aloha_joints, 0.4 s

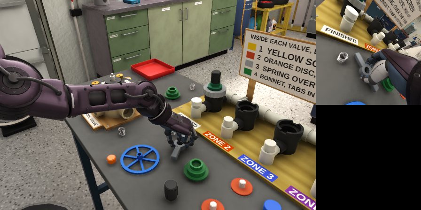R joints 2 43 -1 66 19 -44 45, 414 -524 19, 0 0 -100, 69 -73 0, 27, tips 13 19 104, 20 58 105, 5 59 105, -8 34 48, -18 34 44. Torso joints 820. Base. Camera -16 -810 471, 65 54 -53, 62 -78 -5
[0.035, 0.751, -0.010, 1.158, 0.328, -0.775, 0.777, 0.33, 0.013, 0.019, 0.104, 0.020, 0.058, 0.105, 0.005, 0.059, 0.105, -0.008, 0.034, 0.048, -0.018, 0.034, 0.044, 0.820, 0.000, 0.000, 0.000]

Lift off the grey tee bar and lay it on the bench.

[0.042, 0.741, -0.014, 1.140, 0.319, -0.760, 0.776, 0.15, 0.013, 0.036, 0.100, 0.019, 0.049, 0.103, 0.004, 0.050, 0.102, -0.009, 0.035, 0.047, -0.018, 0.035, 0.043, 0.820, 0.000, 0.000, 0.000]
